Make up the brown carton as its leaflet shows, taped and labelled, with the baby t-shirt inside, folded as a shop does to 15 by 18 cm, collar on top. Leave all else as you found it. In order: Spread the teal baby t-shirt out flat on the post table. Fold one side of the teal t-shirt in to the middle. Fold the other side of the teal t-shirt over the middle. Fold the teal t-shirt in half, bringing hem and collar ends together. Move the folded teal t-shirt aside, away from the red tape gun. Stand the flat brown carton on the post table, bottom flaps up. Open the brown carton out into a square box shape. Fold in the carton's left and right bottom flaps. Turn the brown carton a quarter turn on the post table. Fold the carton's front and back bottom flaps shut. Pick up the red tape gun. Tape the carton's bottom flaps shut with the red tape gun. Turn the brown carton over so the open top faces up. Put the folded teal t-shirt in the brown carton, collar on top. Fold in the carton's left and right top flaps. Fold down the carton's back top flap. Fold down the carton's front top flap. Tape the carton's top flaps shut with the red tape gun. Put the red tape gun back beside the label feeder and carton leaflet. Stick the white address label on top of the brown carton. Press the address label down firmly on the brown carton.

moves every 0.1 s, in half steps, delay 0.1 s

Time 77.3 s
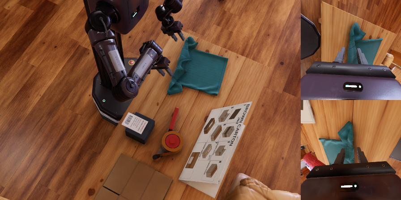C565 R528888470548586484418551527038e477810407 L546889527547587484582450473038e556815610

R502488499501500508500e501518508 L504484499502500506500
R499488498503502508500e506506506 L502484495501502504500
R500486500502502506500e516494503 L498482488499504504500
R502486499502500506500e516490503 L504484499502500506500
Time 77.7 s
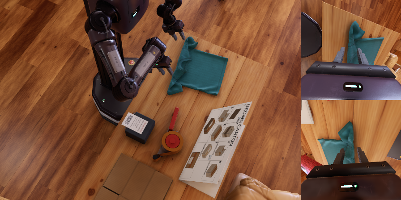C565 R529886469543589485416546528041e478812408 L547885525543589484584454471040e540822620

R502482499503500509500e520482502 L506480498503500508500e366556521
R500476500504500511500e523472500 L507476502505500509500e330570498
R501474497505500513500e525466500 L509474507506498513500e320572463
R503472497503500516500e525462500 L507474508507498514500e334566431
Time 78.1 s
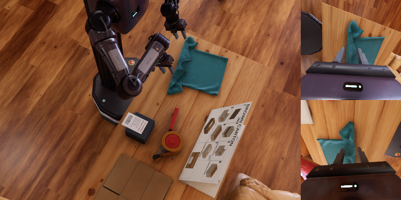C565 R529881469536593488412538529041e483806408 L549881526535593487588462470040e504836619

R506470498506500517500e525456500 L505470502507498514500e359560394
R506468498506500517500e523452498 L506466500507500514500e386556366
R506468498506500517500e521450499 L506466498505500515500e424542368
R504468499506500517500e517448500 L505468496505500515500e466530389
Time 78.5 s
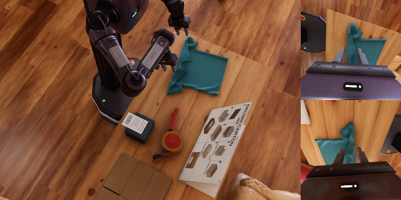C565 R531875469524597492408525530041e488796408 L550874527524597492592475470040e478847593

R504474499505500513500e511460500 L504474499505500513500
R503482501503500508500e510468503 L502484499503500508500
R501490502501500504500 L500492500501500504500
hold
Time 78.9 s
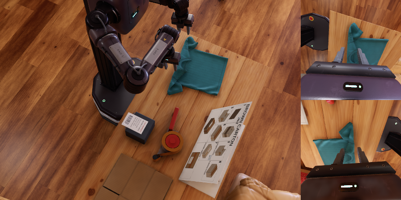C565 R532870468517598494407518531041e490789408 L551871526517598494593482469040e477850581

hold
hold
R501500502500498500503 L500500500500498500500
R501502504498496501508e508490504 L504500501500496500500
R504502505498492501500e510482505 L510500499497492499500
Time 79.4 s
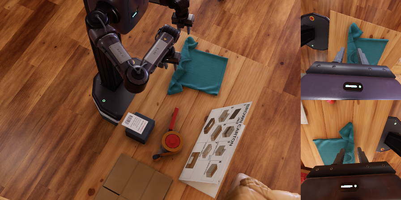C565 R532871468516599494406517529041e490788408 L551871526517598495594483470040e478850581

R507502508500488500512e508482506 L514500497496490499497
R510504509501486502500e512478509 L518500496496486499500
R512504509499484503508e517470511 L523500494496482499500e517510483
R515506512498480501500e520468514 L528502495494480500500e521516480
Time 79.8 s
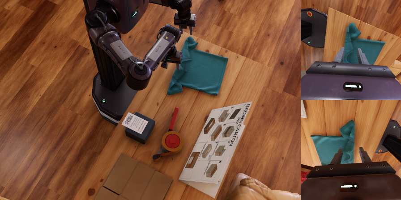C565 R534872470516599495403516519057e493783410 L556871525518598493596481481037e480851579

R515506514499476503504e520470516 L532500495494476500500e522516479
R518506515499472503500e519480517 L534500494493474498500e525510481
R518508515499470503504 L535502492491472499500e528510482
R518510515499470503500 L539502491491470499500
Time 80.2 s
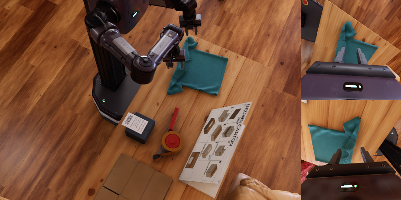C565 R538873473515599497401515502065e497779413 L562871524519598492598481498037e483853576

R521510518499468503504 L544502491491470499497
R524512519497468503500 L544502491492468501497
R521510518498468505500 L542502492492468501497
R512506511499480503500 L526500495493480498500e529504505
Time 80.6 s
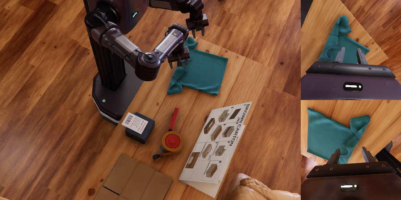C565 R543876476512599499403512478069e501779417 L572872521521597490596482523037e490856572

Le523500524
R496498501 L496498501e523500530
Le524498527
R503502503500492500505 L508500497498494501500e529500515
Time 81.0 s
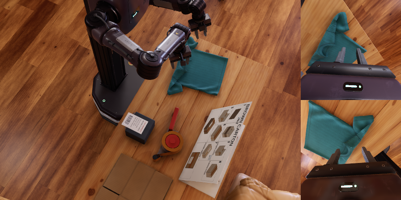C565 R544877477512599499405511472069e503779419 L574872521522597489594482528034e496856578

R514508510499478503500 L529502492494480500500
R517510513499476503500 L535502492494476500500
R510504509499486503500 L520500497496486499500e531500504
L502498499e529496522
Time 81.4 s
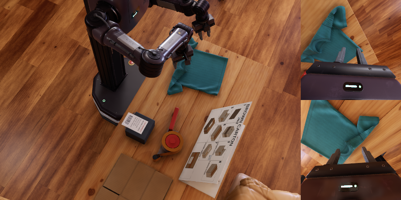C565 R547878479510600500409509459074e505780422 L580873520523597488590484541034e503856578

Le528496524
R497498499501500497504 L498498501500498500500e529496517
R508504504500488500500 L516500497498486501500e530498500
R517512513499472503504 L535502490494474500500e533500486
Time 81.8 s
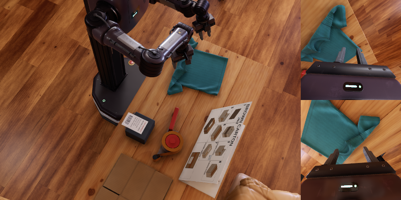C565 R547879480510600500411509456078e506779422 L581873520524597489588484545034e508855582

R524514519498464505500 L530502494494478500500e528502488
R523514517498464505500 L512500498
R515508512499476503500 L498498501
hold
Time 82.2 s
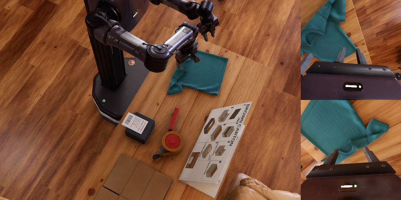C565 R553882483506600501424505436082e510780428 L586873519524596488583486554034e512856580

hold
hold
hold
hold
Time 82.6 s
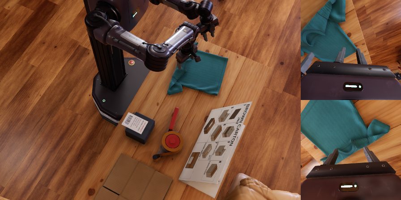C565 R553882483506600501424505435082e510780428 L585873519525596488583485554034e512856580

R497502503500498500528
R495504504500496500500
R496508506500494500500
R496512508500490500500
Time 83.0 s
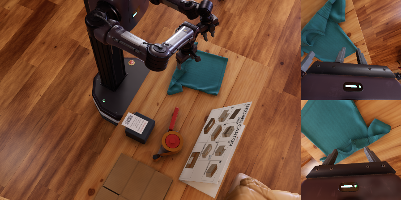C565 R552883484506600501426505433100e511780429 L585873519525596488583485554034e512856580

R493518511498486501500
R491522512498484501500
R493524515499484503500
R493526515501482502500
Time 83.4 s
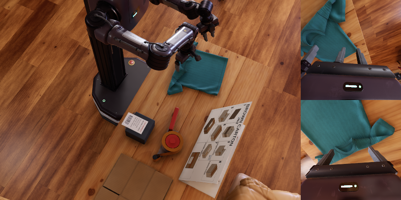C565 R551888487505600501434504425110e512783432 L585873519525596488583485554034e512856580

R491528516501480502500
R491530516498480501500
R491530518498480501500e514508527
R491528518499480503500
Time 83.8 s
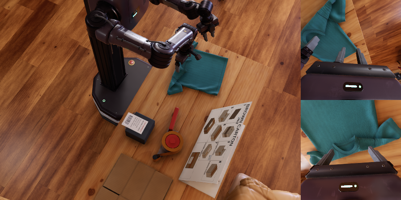C565 R550895490503600501446502416110e515785437 L586873519525596488583485554034e512855580

R491526518499480503500
R493528515501480502500
R492526513500482500500
R494522513498484501500
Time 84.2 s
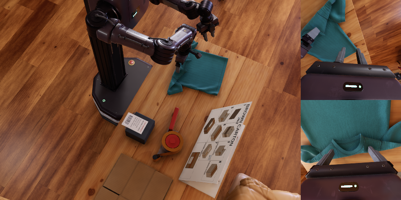C565 R549901494502600501459501409110e517788441 L586873519525596488583485554034e512855580

R493518511498486501500
R494514508501490502500
R496510506500492500500
R497506503500494500500
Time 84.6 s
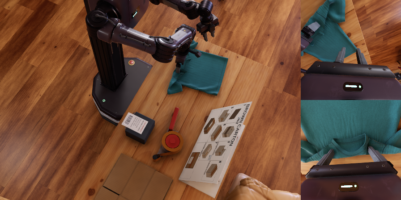C565 R548904496500600500467500406110e518790445 L586873519525596488583485554034e512855580

R496502501
hold
hold
R498494501
R497488499
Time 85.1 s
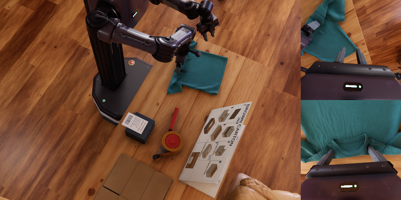C565 R548904496500600500468500405110e518790445 L586873519525596488583485554034e512855580

R499480498
R501474497
R501476497
R503482497
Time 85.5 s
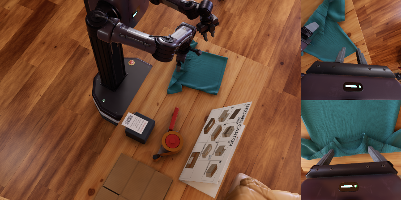C565 R548900496500600500468500405110e518787444 L585873519525596488583485554034e512855580

R511490494
R518496492
R530498489
R540500486
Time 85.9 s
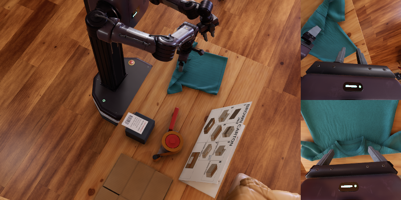C565 R553898494500600500468500405110e518787444 L585873519525596488583485554034e512855580

R543500485
R541498484
R531498487
R520500491
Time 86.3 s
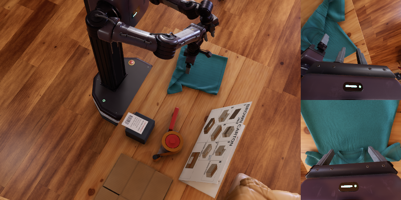C565 R562898491500600500468500405110e519787447 L586873519525596488583485554034e512855581

R509502497
R501506497
R497512499
R497516499
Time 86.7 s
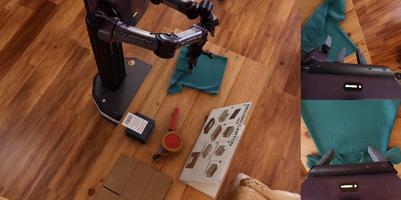C565 R564900491500600500468500405110e519788448 L585873519525596488583485554034e512855581

R498518501
R496518501
R497514499e499522503
R497510499e498520501
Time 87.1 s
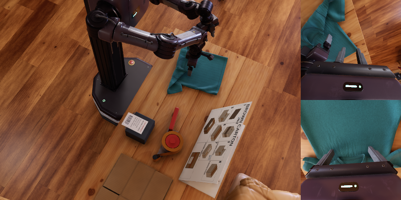C565 R564904491500600500468500405110e519792449 L586873519525596488583485554034e512855581

R496506499e498510501
R494500500e500506500
R490498501
R487500505
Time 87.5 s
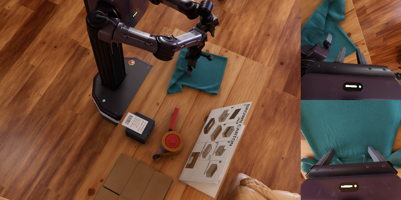C565 R563905491500600500468500405110e519793449 L586873519525596488583485554034e512855580

R482500504
R480500505
R480498505
R477498506
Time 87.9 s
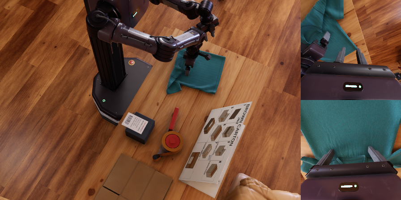C565 R560905492500600500468500405110e518793447 L585873519525596488583485554034e512855580

R477500506
R477500508
R475500509
R475500507
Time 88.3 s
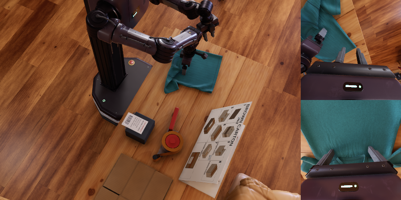C565 R555905494500600500468500405110e518793445 L585873519525596488583485554034e512855580

R477498506
R477498506
R479500505
R480500505
